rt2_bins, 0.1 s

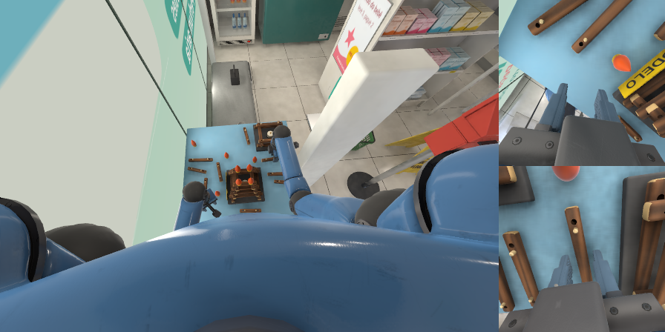R 508 -196 28, 0 0 -100, 100 5 0, 33. L 265 161 84, 0 0 -100, 50 -86 0, 42. Base. Camera 90 -7 860, 41 -5 -91, -11 -99 0

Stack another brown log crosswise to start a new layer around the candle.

0 128 128 126 128 128 128 166 128 128 128 128 128 128 141 128 128 128
